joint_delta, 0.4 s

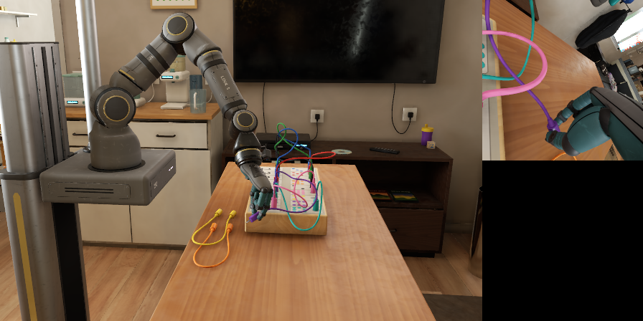R joints -33 41 -48 118 -22 16 70, 449 -160 75, -15 -11 -98, 57 -82 0, 3, tips 15 27 104, 17 47 105, 5 38 52. Torso joints 576. Base. Camera 517 -1122 465, -10 96 -26, 99 11 0

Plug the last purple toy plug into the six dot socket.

R440324420557517479527497t503515495i499486494m500500500
